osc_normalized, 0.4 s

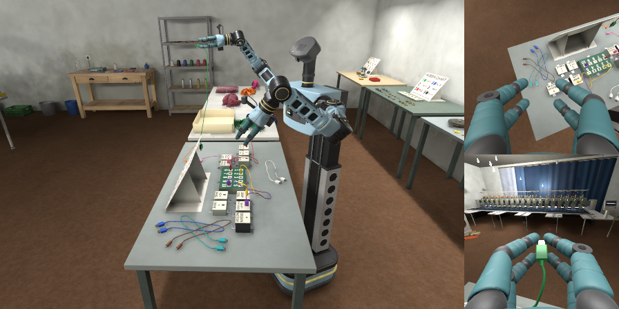R 497 -430 782, 98 -20 -9, -20 -98 0, 5, tips 19 -11 131, 19 11 131, -19 15 132, -19 -15 132. L 575 358 504, 39 -39 -83, -71 -70 0, 40, tips 19 28 131, 19 -28 131, -19 -28 131, -19 28 131. Base. Camera 972 1242 888, -33 -84 -43, -93 37 -2

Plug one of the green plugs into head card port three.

[-0.008, 0.008, 0.005, 0.000, 0.000, 0.000, 0.91, 0.000, 0.000, 0.000, 0.000, 0.000, 0.000, 0.000, 0.000, 0.000, 0.000, 0.000, 0.000, -0.006, 0.007, 0.001, 0.000, 0.000, 0.000, 0.28, 0.000, 0.000, 0.000, 0.000, 0.000, 0.000, 0.000, 0.000, 0.000, 0.000, 0.000, 0.000, -0.040, 0.349, -0.176]
